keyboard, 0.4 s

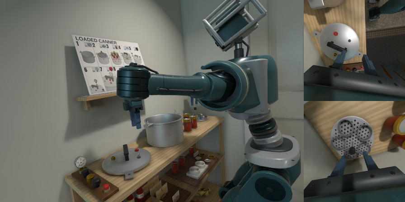R 361 250 1403, -7 99 10, -78 1 -62, 52. L -97 194 707, 1 100 -1, 46 -2 -89, 50. Base. Camera 397, -2 13 99, 99 12 0

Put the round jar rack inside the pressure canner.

R> d2 f14 w5 j1
